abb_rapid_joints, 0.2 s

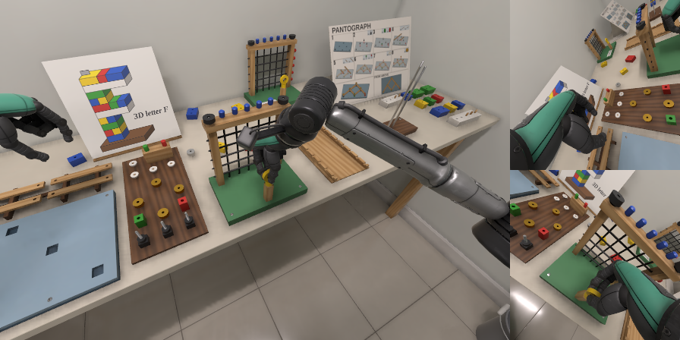R joints 70 33 -60 109 53 -85 33, 502 -30 869, -13 -8 -99, 84 52 -15, 2, tips 15 35 124, 23 53 124, 3 51 123, -10 43 56, -22 42 51. L joints 15 61 22 110 80 -79 -15, 499 399 961, 13 -6 -99, -89 43 -14, 23, tips 16 -20 124, 15 -73 126, 6 -43 74, -10 -40 66, -21 -39 60. Torso joints 190. Base. Head 0 35. Camera 171 0 1236, 69 0 -72, 0 -100 0
T_ROB_R: MoveAbsJ [70.4,32.8,-60.0,109.3,53.5,-84.9,32.6], vmax, fine, tool0;
T_ROB_R: g_MoveTo 2.2;
T_ROB_R: Set_thumb [15.4,35.0,124.2];
T_ROB_R: Set_index [22.6,53.3,124.2];
T_ROB_R: Set_middle [3.4,51.0,122.7];
T_ROB_R: Set_ring [-10.1,42.6,55.9];
T_ROB_R: Set_little [-22.0,41.6,50.6];
T_ROB_L: MoveAbsJ [15.2,61.1,22.2,109.6,80.0,-78.6,-15.2], vmax, fine, tool0;
T_ROB_L: g_MoveTo 23.1;
T_ROB_L: Set_thumb [15.6,-20.1,124.1];
T_ROB_L: Set_index [15.3,-73.2,125.7];
T_ROB_L: Set_middle [6.2,-43.2,73.9];
T_ROB_L: Set_ring [-10.1,-39.7,66.4];
T_ROB_L: Set_little [-21.5,-39.3,59.7];
Set_torso [189.9];
Set_base [0.0,0.0,0.0];
Set_head [0.1,35.3];

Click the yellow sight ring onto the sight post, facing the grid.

T_ROB_R: MoveAbsJ [70.8,32.7,-59.7,109.2,54.0,-85.5,32.5], vmax, fine, tool0;
T_ROB_R: g_MoveTo 0.0;
T_ROB_R: Set_thumb [17.4,60.0,114.2];
T_ROB_R: Set_index [21.6,43.3,120.2];
T_ROB_R: Set_middle [5.4,42.0,118.7];
T_ROB_R: Set_ring [-10.3,42.8,55.7];
T_ROB_R: Set_little [-21.6,41.6,50.5];
T_ROB_L: g_MoveTo 23.0;
T_ROB_L: Set_thumb [15.7,-19.7,124.2];
T_ROB_L: Set_index [15.3,-72.9,125.7];
T_ROB_L: Set_middle [6.2,-43.5,73.8];
T_ROB_L: Set_little [-21.3,-39.3,59.8];
